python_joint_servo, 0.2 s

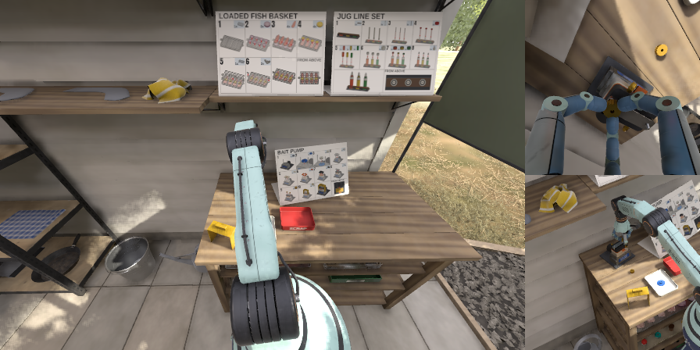R joints 85 56 56 10 68 -105, 37 -663 123, 0 0 -100, 96 28 0, 19, tips 0 -18 132, 15 8 132, -15 9 132. Torso joints 256. Base. Head -90 38. Camera -26 124 718, 0 -79 -61, -100 0 0
arm.servo_j([1.489, 0.977, 0.977, 0.169, 1.185, -1.835])
arm.gripper.move(0.019)
arm.move_thumb(0.000, -0.018, 0.132)
arm.move_index(0.015, 0.008, 0.132)
arm.move_middle(-0.015, 0.009, 0.132)
torso.move(0.256)
base.move(0.000, 0.000, 0.000)
head.move(-1.567, 0.655)

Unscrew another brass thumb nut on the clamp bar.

arm.servo_j([1.491, 0.980, 0.968, 0.166, 1.191, -2.244])
arm.gripper.move(0.005)
arm.move_thumb(0.000, -0.019, 0.132)
arm.move_index(0.016, 0.008, 0.132)
arm.move_middle(-0.016, 0.009, 0.132)
